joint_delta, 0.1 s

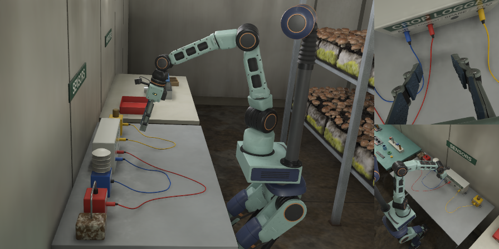R joints -34 14 -45 108 16 48 -18, 527 -42 186, 27 0 -96, -1 -100 0, 60. Torso joints 266. Base. Camera 508 1724 802, -9 -94 -33, -100 7 6

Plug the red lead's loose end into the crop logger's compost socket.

R467443484517439527546507
